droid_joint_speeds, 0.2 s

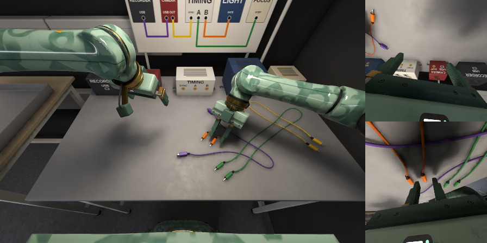R joints 85 40 -87 96 139 -98 -58, 426 -126 35, -40 33 -86, -63 -78 0, 32. L joints 113 38 -99 121 101 -90 97, 496 112 157, 41 -10 -90, 26 97 1, 110. Torso joints 285. Base. Head 0 52. Camera 163 0 463, 61 0 -79, 0 -100 0

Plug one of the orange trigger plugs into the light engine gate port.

[-0.04, -0.04, 0.00, -0.02, -0.05, 0.04, -0.01, 0.71, 0.00, 0.00, 0.00, 0.00, 0.00, 0.00, 0.00, 0.00, 0.000, 0.000, 0.000, 0.00, 0.00, 0.00]
